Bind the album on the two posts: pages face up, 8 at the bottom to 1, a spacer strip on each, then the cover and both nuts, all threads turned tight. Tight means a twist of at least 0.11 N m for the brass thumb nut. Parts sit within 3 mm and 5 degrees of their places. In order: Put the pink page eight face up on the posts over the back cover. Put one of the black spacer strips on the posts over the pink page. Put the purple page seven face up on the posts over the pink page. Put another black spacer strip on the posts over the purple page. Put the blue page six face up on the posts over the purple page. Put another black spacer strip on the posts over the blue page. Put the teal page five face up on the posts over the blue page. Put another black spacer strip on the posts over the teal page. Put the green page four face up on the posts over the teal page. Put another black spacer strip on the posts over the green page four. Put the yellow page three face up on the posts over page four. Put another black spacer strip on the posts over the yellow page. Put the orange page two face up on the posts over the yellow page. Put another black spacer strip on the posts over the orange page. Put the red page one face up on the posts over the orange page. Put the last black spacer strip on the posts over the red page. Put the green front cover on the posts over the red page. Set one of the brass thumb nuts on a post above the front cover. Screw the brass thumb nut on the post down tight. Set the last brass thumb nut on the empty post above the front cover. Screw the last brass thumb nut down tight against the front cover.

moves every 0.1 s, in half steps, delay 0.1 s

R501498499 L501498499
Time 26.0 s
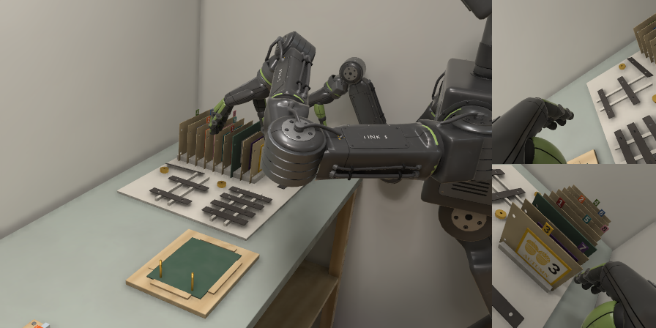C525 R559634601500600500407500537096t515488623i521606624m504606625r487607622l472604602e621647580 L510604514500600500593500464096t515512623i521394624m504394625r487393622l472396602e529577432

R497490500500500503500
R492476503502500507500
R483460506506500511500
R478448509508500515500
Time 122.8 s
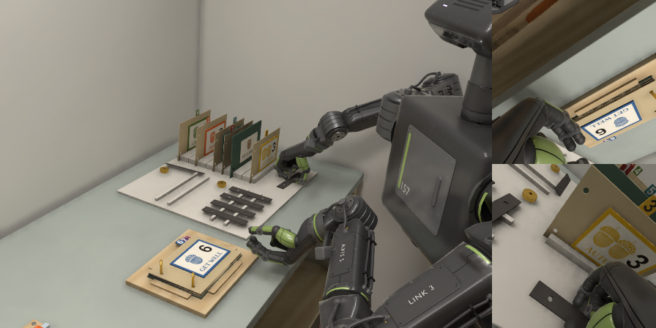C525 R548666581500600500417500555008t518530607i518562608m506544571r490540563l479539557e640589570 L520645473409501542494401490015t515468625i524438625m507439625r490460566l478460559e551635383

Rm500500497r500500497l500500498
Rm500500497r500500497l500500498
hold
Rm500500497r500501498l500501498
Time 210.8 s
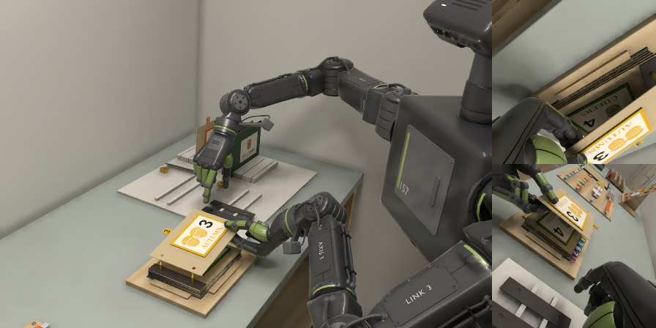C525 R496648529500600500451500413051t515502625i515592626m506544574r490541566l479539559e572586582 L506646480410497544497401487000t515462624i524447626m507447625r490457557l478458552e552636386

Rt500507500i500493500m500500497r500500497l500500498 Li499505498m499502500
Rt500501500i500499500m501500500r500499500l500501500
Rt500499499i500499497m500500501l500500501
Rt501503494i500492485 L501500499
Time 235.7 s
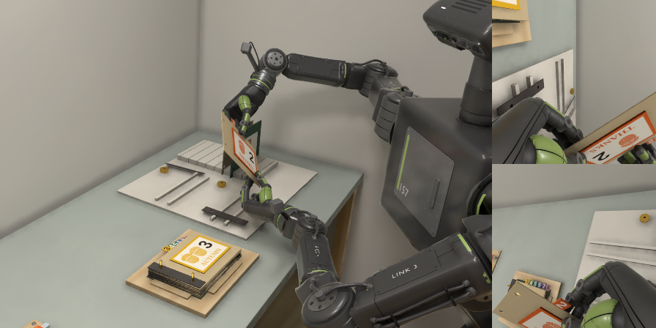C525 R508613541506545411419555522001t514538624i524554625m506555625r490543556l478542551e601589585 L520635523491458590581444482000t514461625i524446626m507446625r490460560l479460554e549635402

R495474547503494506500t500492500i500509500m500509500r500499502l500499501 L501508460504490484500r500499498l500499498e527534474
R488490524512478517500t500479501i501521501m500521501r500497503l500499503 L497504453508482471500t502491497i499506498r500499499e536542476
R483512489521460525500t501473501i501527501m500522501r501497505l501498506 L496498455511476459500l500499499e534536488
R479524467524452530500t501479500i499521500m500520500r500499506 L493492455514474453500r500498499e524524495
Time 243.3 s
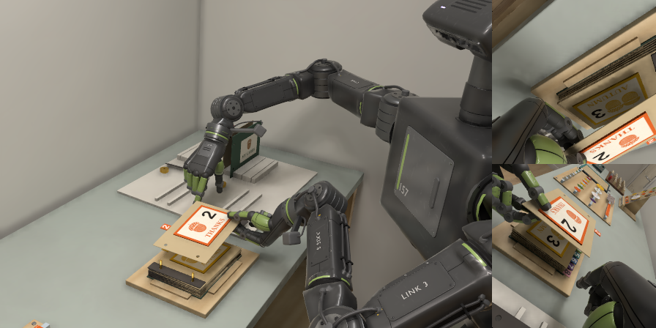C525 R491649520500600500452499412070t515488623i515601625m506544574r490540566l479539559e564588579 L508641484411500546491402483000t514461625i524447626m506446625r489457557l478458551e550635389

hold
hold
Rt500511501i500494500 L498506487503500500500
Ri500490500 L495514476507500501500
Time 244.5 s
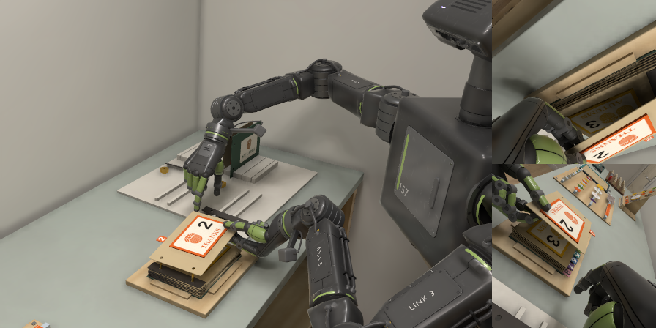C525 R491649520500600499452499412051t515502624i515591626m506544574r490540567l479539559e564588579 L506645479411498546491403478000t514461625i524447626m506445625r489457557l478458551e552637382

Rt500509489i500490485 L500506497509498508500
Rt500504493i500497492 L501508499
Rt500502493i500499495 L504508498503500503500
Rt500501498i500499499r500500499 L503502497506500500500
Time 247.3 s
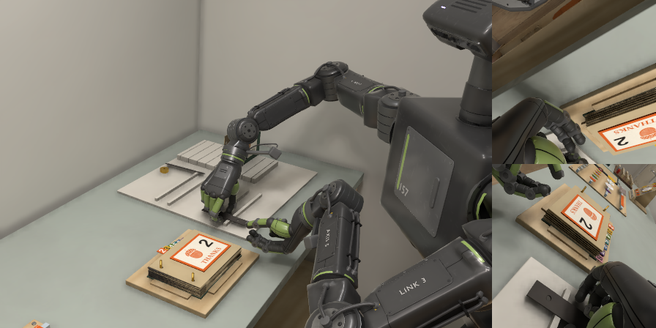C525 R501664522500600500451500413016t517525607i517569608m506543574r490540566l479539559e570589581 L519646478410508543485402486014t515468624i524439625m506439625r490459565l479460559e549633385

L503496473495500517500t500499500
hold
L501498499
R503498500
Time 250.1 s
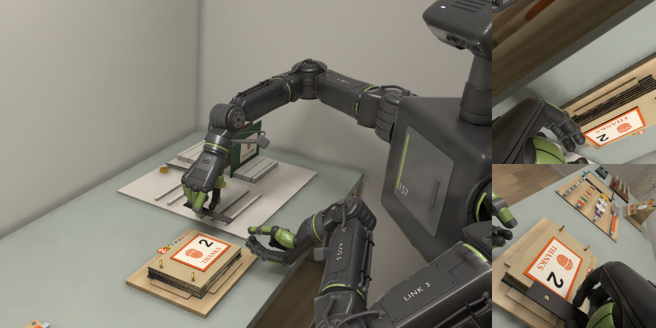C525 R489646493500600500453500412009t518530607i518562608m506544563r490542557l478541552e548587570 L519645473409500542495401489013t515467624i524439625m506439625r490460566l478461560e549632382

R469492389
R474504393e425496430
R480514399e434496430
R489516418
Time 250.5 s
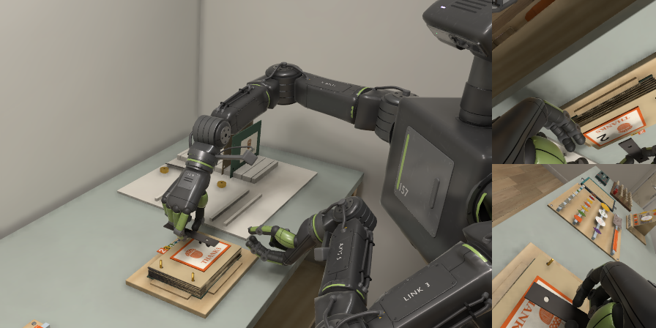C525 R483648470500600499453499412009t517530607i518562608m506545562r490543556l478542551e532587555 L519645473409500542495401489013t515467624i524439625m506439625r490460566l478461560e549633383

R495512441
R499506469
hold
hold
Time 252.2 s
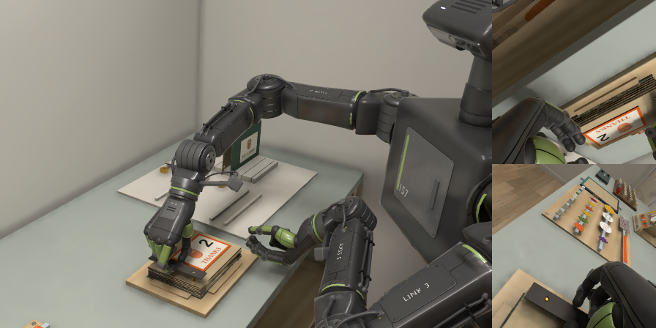C525 R479654456505600497451500413009t517530607i518562608m506545562r490543556l478542551e524591543 L519645474409500542495401489013t515467624i524439625m506439625r490460566l478461560e549633383

hold
hold
R503498500
hold
hold
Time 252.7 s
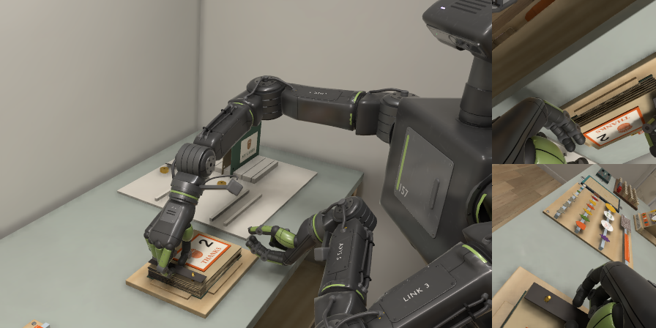C525 R479655456505600497451499413009t517530607i518562608m506545562r490543556l478542551e524591543 L519645474409500542495401489013t515467624i524439625m506439625r490460566l478461560e549633383

hold
R503504497500502500500
R503508497t501504497i501494497
Rt500501499i500498499
Rt500499500i500501500
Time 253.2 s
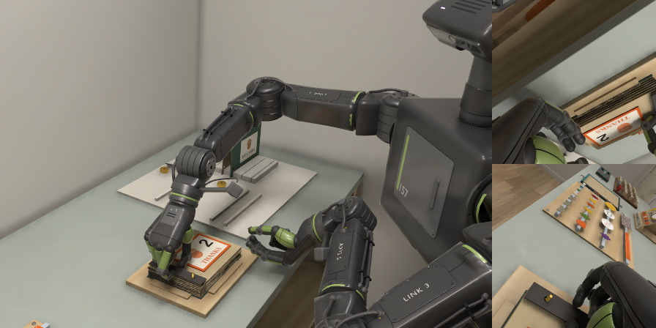C525 R479656456505600497450500413009t517530607i518562608m506545562r490543556l478542551e524592543 L519645474409500542495401489013t515467624i524439625m506439625r490460566l478461560e549633383

R501496499t500496501i500503500
R501492499t499494501i499506500
R501478499t499494500i499508500m500499505r500500503l501498502
R501466499t500497499m500498507r500499504l500499503
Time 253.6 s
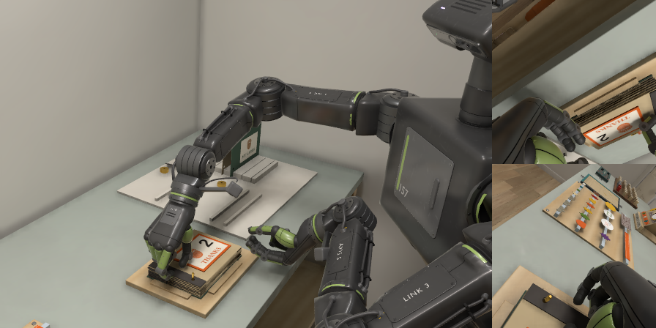C525 R479655456505600497450499413017t517524608i517568608m506545563r490543557l478542551e524591543 L519645474409500542495401489013t515467624i524439625m506439625r490460566l478461560e549633383

R501460499m500499508r500498507l501498506
R503462497m500500506r500499504l500499503e499480499
R504474498i500500499m500500505r500501503l501498503e499484499
Rr500500502l500499503
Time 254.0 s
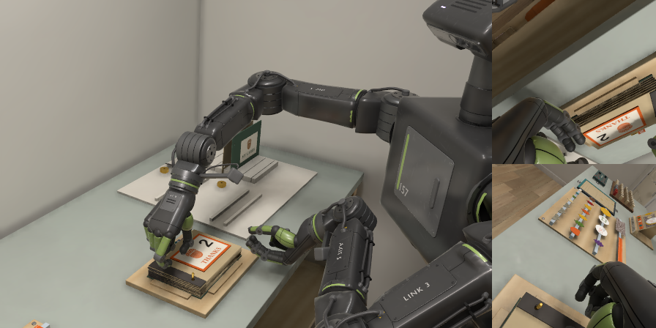C525 R479647456505600497450499413019t517523607i517571608m506544573r490541563l478539556e524587544 L519645474409500543495401489013t515467624i524439625m506439625r490460566l478461560e549632383

hold
Rr500500502
Ri499500501r500500501
R501498499t500498504i499503506m500500504
Rt501489513i500514515m499505523
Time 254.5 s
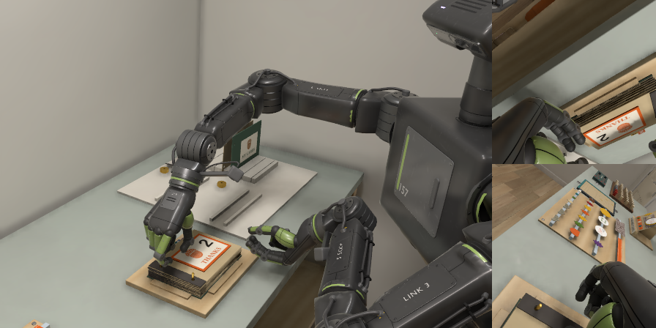C525 R479648456505600497450499413020t517523608i516572610m506543575r490541565l478539559e525587544 L519645474409500542495401489013t515467624i524439625m506439625r490460566l478461560e549632383

Rt502476517i503526516m499528544r500499501
Rt498469511i504529509m500552544
Rt498476503i505516502m501555526l501500501
Rt497488499i505507499m502537507
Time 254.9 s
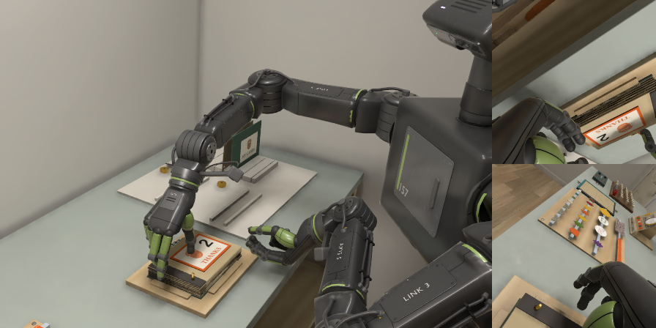C525 R479648456505600497450499413090t516492624i520604625m505590626r490540566l479539559e525588544 L519645474409500542495401489013t515467624i524439625m506439625r490460566l478461560e549632383

Rt499496499i504502500m501516500
hold
hold
hold
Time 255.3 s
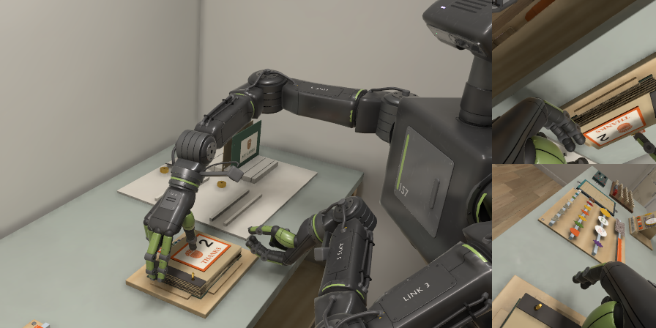C525 R479648456505600497450499413096t515488623i524605624m506606626r490540566l479539560e525588544 L519645474409500542495401489013t515467624i524439625m506439625r490460566l478461560e549632383

R508480521t500515501i500486501m500490499
R513464548t500517501i500484501m500489499
R518462580t500515501i500487501m500488500
R523466601t500513500i500489500m500487500
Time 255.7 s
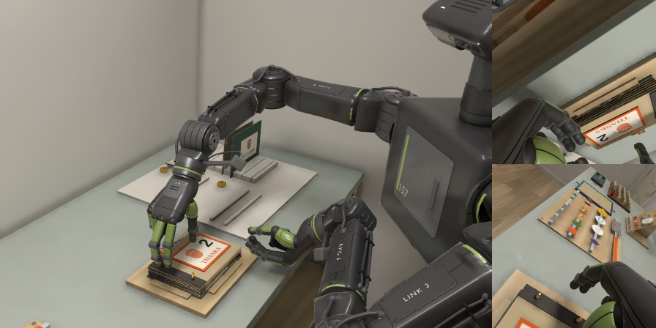C525 R481642465504600497450499413074t515504624i524590625m506595625r490540566l479539560e530586552 L519645473409500543495401489013t515467624i524439625m506439625r490460566l478461560e549632383

R525468614t500514500i500488500m500488500e569490578
R525468614t500513500i500490500m500488500
R526470612t500511500i500488500m500488500
R525470611503502500500t500509500i500488500m500488500
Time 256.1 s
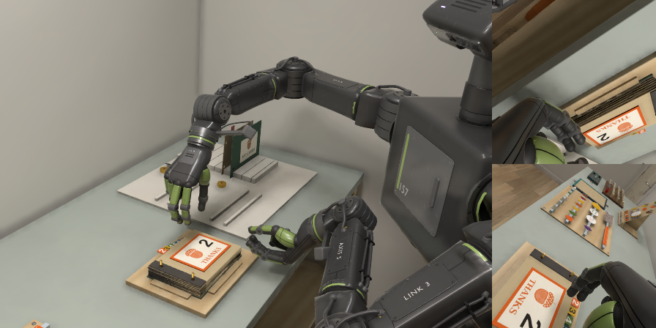C525 R486636491504600496450499413044t515519625i524577626m506579625r490540566l479539560e546585569 L519645474409500543495401489013t515467624i524439625m506439625r490460566l478461560e549632383

R525472614503508500500t500509500i500487500m500488500
R526472612500512500500t500509500i500494500m500488500
R527474615500518500500t500503500i500494500m500495500
R527476615503524500500t500504500m500495500
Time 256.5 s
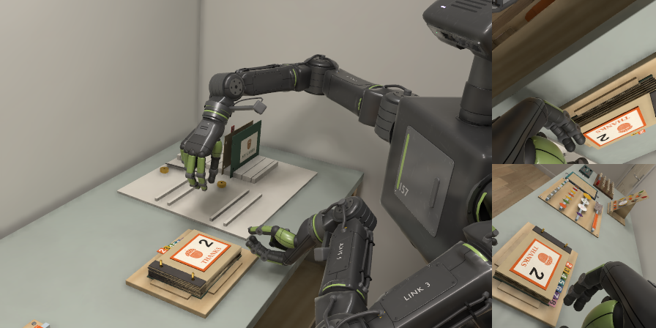C525 R492631516504600496443499418022t515529625i524565626m506565625r490540566l479539560e565585579 L519645474409500543495401489013t515467624i524439625m506439625r490460566l478461560e549632382

R525478614503532500500t500502499i499496499m500499499l500500499
R525480614503538500500t500508498i499495499m500496499r500500498l500500498
R527482615503544500500t500501500i500499500m500499500r499500500l500501500e584510516
R527484615504552501500t500504499i500498499m500498500r500500499l500500499e581516510 Le499504501
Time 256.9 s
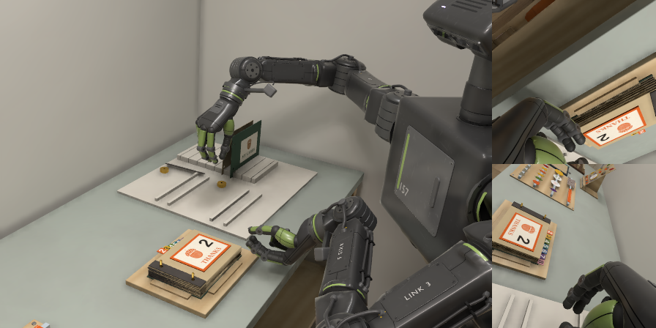C525 R497627542502600497422500437013t515534623i523560625m506562624r490540565l479539559e584587584 L519645474409500542495401489013t515467624i524439625m506439625r490460566l478461560e549633382

R526486612503556503500t500497501i500502500m500501501r500500501l500500501
R525488608503560503500t500498501m500500501
R523492604504562501500
R522492600504562501500
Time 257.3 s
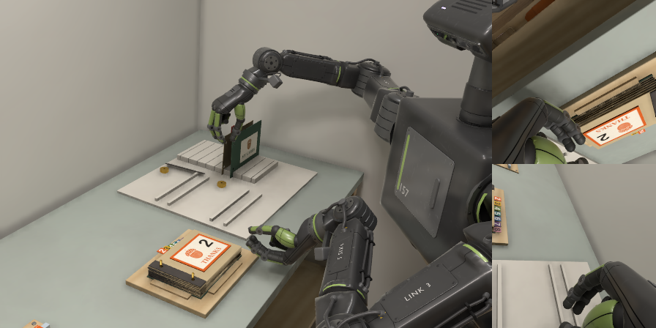C525 R502625566500600498403499478016t515531625i523562625m506563626r490540566l479539559e599589585 L519645474409500543495401489013t515467624i524439625m506439625r490460566l478461560e549633382

R520492596504562501500e537504496
R520492596504562501500e528506496
R520492596504560501500e523504496
R521492591503558503500
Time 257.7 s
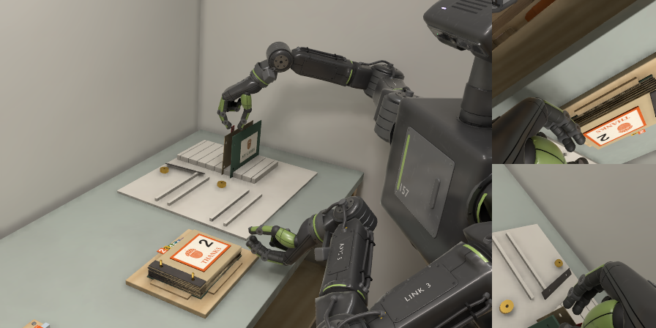C525 R506624588498600500403498523016t515531625i523562625m506562626r490540566l479539560e606589584 L519645474409500543495401489013t515467624i524439625m506439625r490460566l478461560e549632382

R517494573501550501500
R513496556503538500500
R507496528503520500500
R502496507
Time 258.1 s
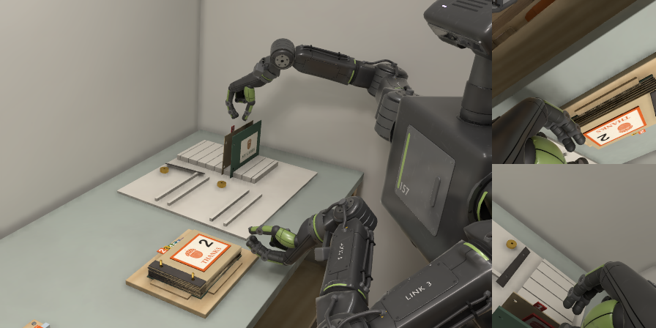C525 R509623601497600502413497550016t515531625i523562625m506562626r490540566l479539560e607589584 L519645474409500542495401489013t515467624i524439625m506439625r490460566l478461560e549632382

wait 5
R500498497
hold
R500498497
hold
hold
R501524499497500497500t500504499m500498499
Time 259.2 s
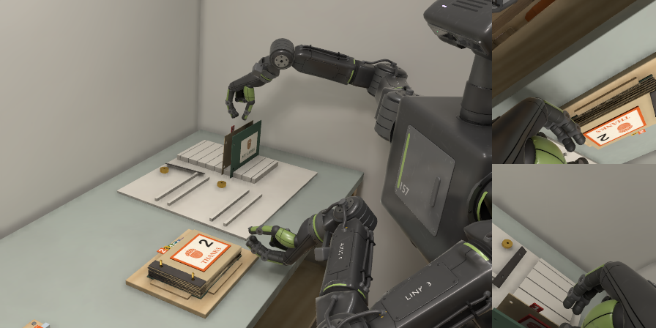C525 R509623601497600502413497550016t515531625i523562625m506562626r490540566l479539560e607588584 L519645474409500542495401489013t515467624i524439625m506439625r490460566l478461560e549632382

R503548500497500494500t500509497i500498499m500496498r500500499l500500499
R501550501t500503499i501500500m500498499r500500501l501500500
R501538501499500499500t500506498i500498499m500497499r500500498l500500499
R501522499t500499502i500498501m500497501r500500501l500500501
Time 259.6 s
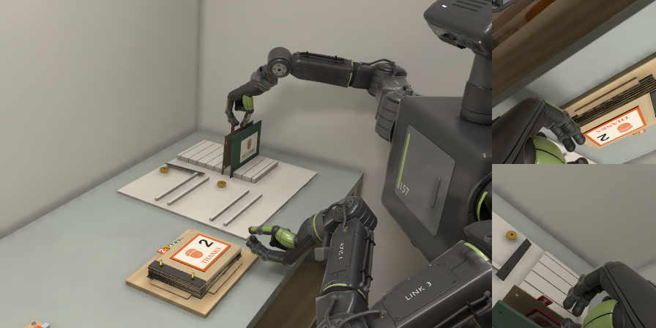C525 R509632601500600500413500550009t515537623i524561625m506559624r490540566l479539559e607588584 L519645474409500542495401489013t515467624i524439625m506439625r490460566l478461560e549632382

R503508497
Rt500500502i500497501m500497501r500500501
Rt500504500i500495500m500495500
Rt500506500i500494500m500495500
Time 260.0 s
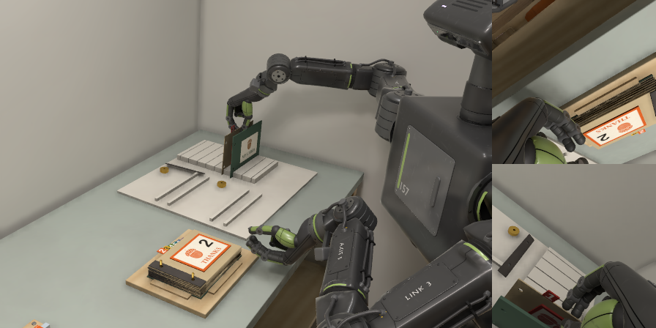C525 R509635601500600500413500550005t515537625i524558626m506556625r490540566l478539560e607588584 L519645474409500542495401489013t515467624i524439625m506439625r490460566l478461560e549632382

Rt500505500i500494500m500495500
Rt500503499i500499499m500499499
Rt501510496i499497498m499496497r500500498l501500498
Rt502516493i498495497m499493496r500500497l501500497 L501498499
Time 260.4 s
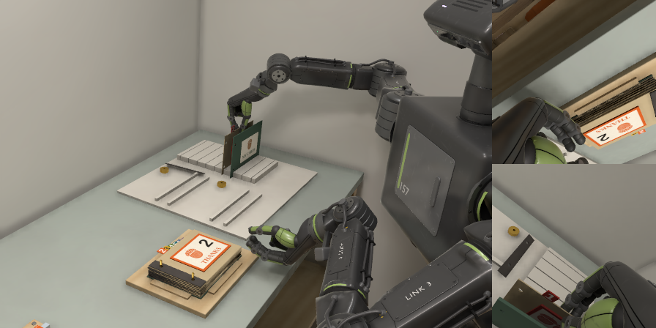C525 R509634601500600500413500550000t515540625i524554626m507553626r490540566l478539560e607588584 L519645474409500542495401489013t515467624i524439625m506439625r490460566l478461560e549632382

R501496499t502517493i498493497m499492496r500500497
R500474497m499491496r500500497l501500497e500506500
R498450493i499493497r500500497e493504502
R482442464r500500497l501500498e475500504
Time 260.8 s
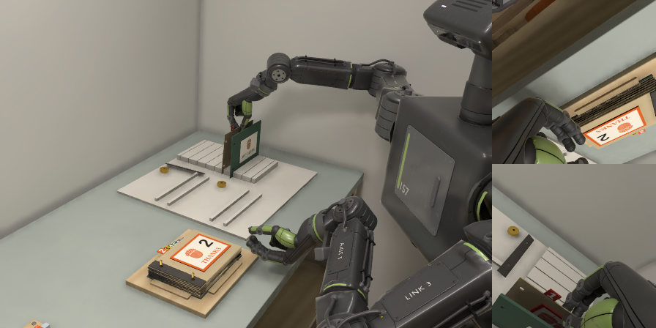C525 R509631601500600500413500550000t515542624i523553625m506553625r490540562l479539556e606588584 L519645474409500542495401489013t515467624i524439625m506439625r490460566l478461560e549633382

R464444430r500500497l500500498e454496506
R447450407e437492506
R441460396r500501497l500500498e424492503 L499500499500502500500t500502500i500498500m501498500
R440464392 L502500507496508510500
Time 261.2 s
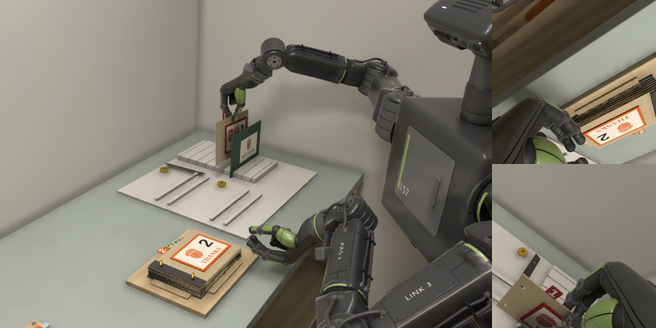C525 R500620586500600500413500550000t515542624i524554625m505553625r490540559l479539554e594587585 L520645474410500543495401489013t515467624i524439625m506439625r490460566l478461560e549633382

R440462392 L503500517492516523500t500502500m500498500
R445464391496500499500t501516494r499501499l500501499 L505498530490524537500
R454466394487500499500 L505498535489528544500
R487478420467502497500 L506500538486532547500
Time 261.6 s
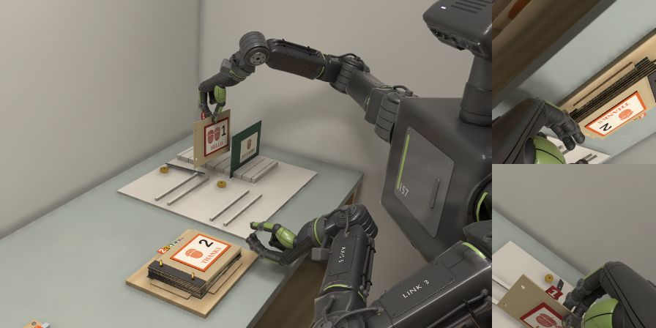C525 R488613562501600497413502550000t515542624i524554625m505553625r490541557l479540552e574585582 L520645479418485555514401495018t515470624i524437625m506437625r490460566l478461560e548631383

R525492450447504495500m500492495r500501499l500501499 L506500538485534549500
R547502473438504494500 L508498541485534549500
R553504478436504495500 L507496542485534549500
R550506478436506495500 L503496541486532547500
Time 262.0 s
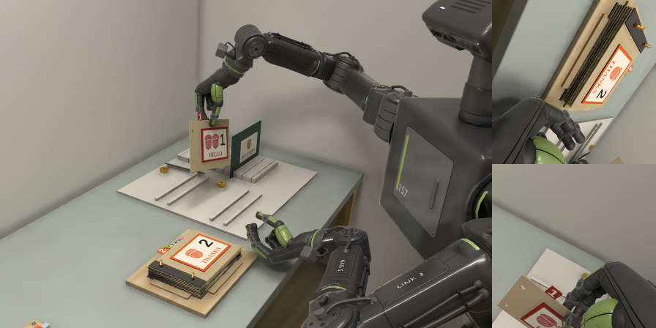C525 R492612550504592461415524547000t515542624i524554625m505553625r490542556l478541551e582586584 L522644489443467575547412497018t515470624i524437625m506437625r490460566l478461560e545626384

R549508474435504494500 L500496538486532547500
R547508473438504494500e565516503 L500494541486532547500e495492511
R544508476442504495500 L500490547487530543500e498498514
R539506479450504495500 L499484551491520530500
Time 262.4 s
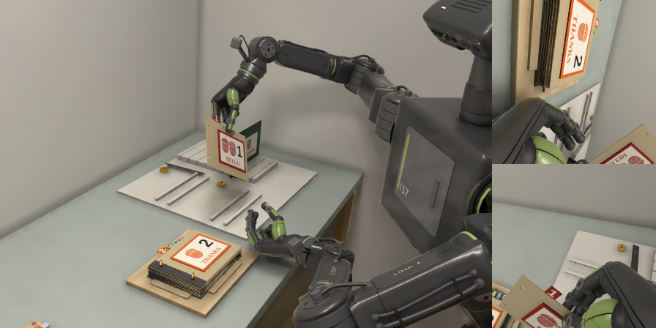C525 R502613543506564423418547533000t515542624i524554625m505553625r490542556l478541551e596588585 L523643499476461589574434490018t515470624i524437625m506437625r490460566l478461560e543624387

R531504488463504496500 L496480548496508513500
R518502492479502499500 L498484531
L500492511
L500496497500500500500
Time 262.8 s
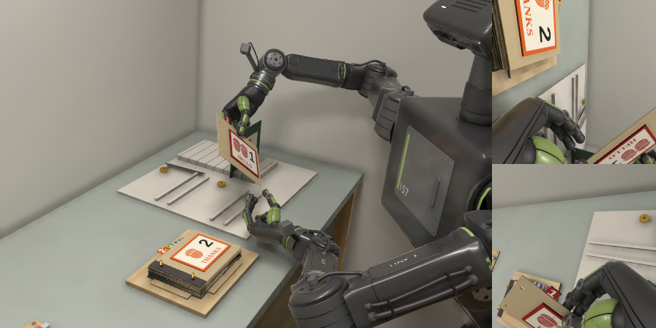C525 R507614541505544410419555522000t515542624i524554625m505553625r490542556l478541551e601589585 L523640508486462591579441487018t515470624i524437625m506437625r490460566l478461560e542623392

hold
L500498500
L498498520504506498500e507516512
L496494540508510494500e515532522
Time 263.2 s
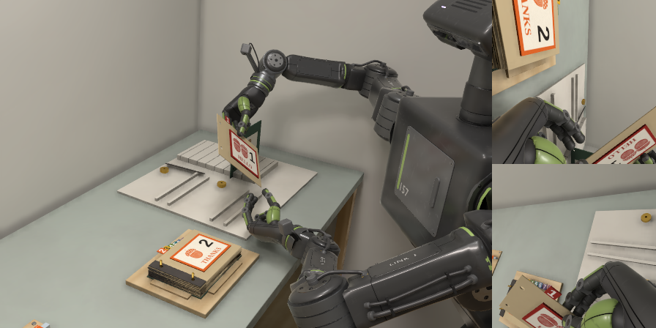C525 R507614540505545411419555522000t515542624i524554625m505553625r490542556l478541551e601589585 L522640508487461591579441487018t515470624i524437625m506437625r490460566l478461560e542624393

L495486553507510496500e519536532
L495478555504506498500e520532540
L497478544e518526539
L498484531t500495500i500504500m500505500e515522531
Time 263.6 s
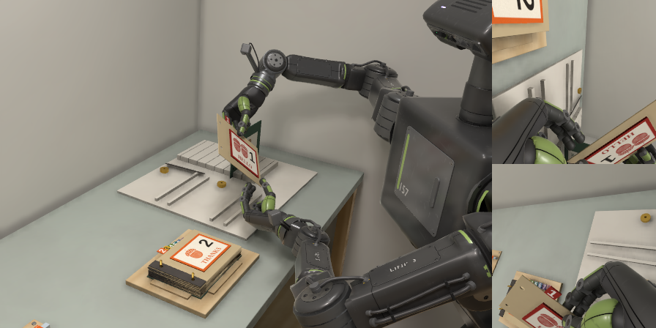C525 R507614541505545411419555522000t515542624i524554625m505553625r490542556l478541551e601589585 L521637520491457590577440479018t515470624i524437625m506437625r490460566l478461560e546631400

L501490517e512516519
R503496497 L502494507t500495500i500505500m500505500e509512511
L500496500t500496500i500505500m500505500
Lt500496500i500505500m500505500
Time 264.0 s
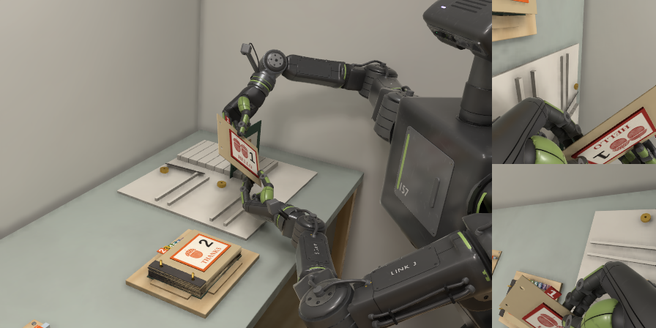C525 R507614541505545411419555522000t515542624i524554625m505553625r490542556l478541551e601589585 L521635524491457590577439479008t515465624i524442625m506442625r490460566l478461560e548633402

Lt500496500i500505500m500505500
Lt500496500i500505500m500505500
Lt500497499i499501500m500502499
Lt501492497i499502498m500503497r500500498l501499498
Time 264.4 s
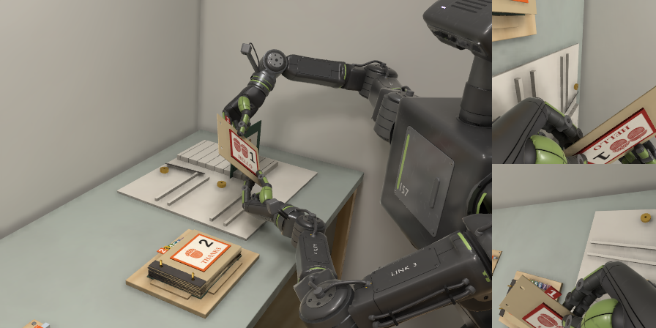C525 R507614541505545411419555522000t515542624i524554625m505553625r490542556l478541551e601589585 L521635524491457590577439479001t515463625i524446626m506447626r490460566l478461560e548633402

Lt502487495i498504497m500505496r500500497
Li499505498l501499497
Rt500513495i498494498m500493497r500501499l500501500 Lt501489496r500500497
Rt500505498i499498499m500497499r500501500 Lt501491497r500500497l501500498
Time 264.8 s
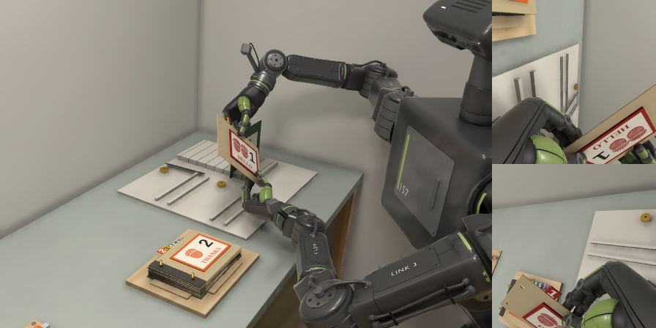C525 R507614541505545411419555522000t515542624i524554625m505553625r490542556l478541551e601589585 L521635524491457590577439479000t515460624i524446625m507446625r490460563l479460557e548633402

R501496501t500499500i500501500m500501500r500499500l500499500 Lt501492497m499505498r500500497l500500498
Rt500497500i501503500m500503500r500499500l500499500 Li499504498r500500497l500500498
R500494506t500496500i501505500m500505500 L501498496501500499500t500493498l500500498
R498484526t500487500i500513500m500512500r500498502l501499502 L502502480501496493500i499503499m500503499r500499497l500499498e511516488
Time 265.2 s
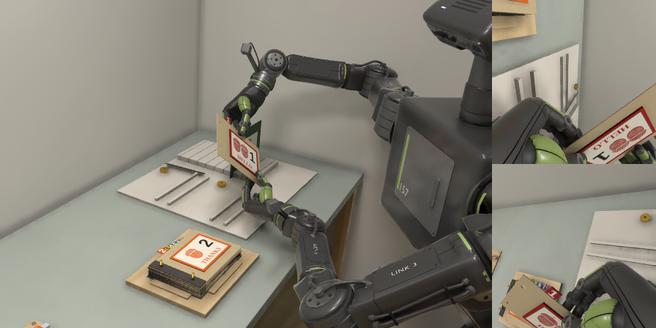C525 R507613541505545411419555522002t515539624i524556625m506555625r490542556l478541551e601589585 L521635524491457590577439479000t515461624i524446625m506447625r490460560l479460554e548633402

R495476547503496500500t500494500i500505500m500505500r500499506l501499505 L501506460504492484500l500499498e523530472
R476488557513484509500t500486500i500513500m500513500r500500505 L498504452508484471500e532538472
R457508558528472520500t500478500i500521500m500522500r500500503 L494496454511476461500t500493498r500499499l500499499e536542485
R444524551535464524500i500519500r500500502l500500502 L491494456511472456500r500498499e530534495
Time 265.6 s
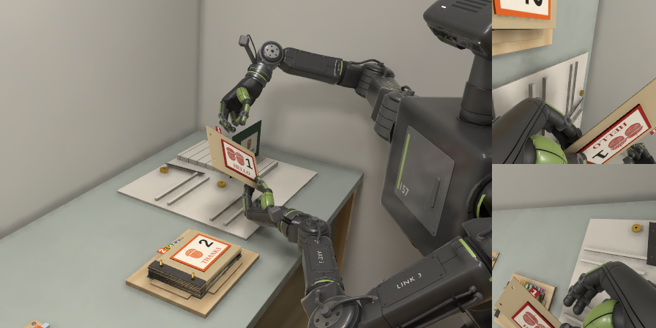C525 R504611552510551414415549519027t515526624i524569625m506567625r490541561l478540556e593589585 L520636516476457587568428483000t515461624i524445625m507446625r490459557l478459552e554641396

R441530543536462526500r500500502 L490492455511472453500e520520499
R441534540538462527500r500500502l500500502 L491490454511472453500e514514502
R443536537538462527500r500500502 L493488455511472453500e510510507
R445534539538462527500m501500500r500500502l501500502 L493488455513472451500e490490507
